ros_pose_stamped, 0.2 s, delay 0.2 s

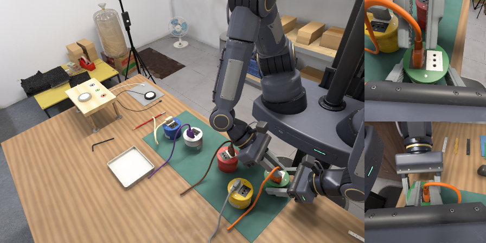R 365 11 109, -19 77 -61, 97 23 -1, 15. L 353 8 31, 16 -78 -60, -98 -20 0, 69. Camera 800 153 709, -45 -58 -68, -72 69 -11
right_pose: {position: {x: 0.3653, y: 0.0108, z: 0.1085}, orientation: {x: -0.557, y: -0.702, z: -0.273, w: 0.349}}
right_gripper: {position: 0.0150}
left_pose: {position: {x: 0.3528, y: 0.0077, z: 0.0310}, orientation: {x: 0.694, y: -0.565, z: 0.346, w: 0.281}}
left_gripper: {position: 0.0695}

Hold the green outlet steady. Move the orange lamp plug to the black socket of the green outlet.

right_pose: {position: {x: 0.3655, y: 0.0100, z: 0.1082}, orientation: {x: -0.557, y: -0.702, z: -0.273, w: 0.350}}
right_gripper: {position: 0.0284}
left_pose: {position: {x: 0.3523, y: 0.0078, z: 0.0305}, orientation: {x: 0.694, y: -0.565, z: 0.345, w: 0.282}}
left_gripper: {position: 0.0885}
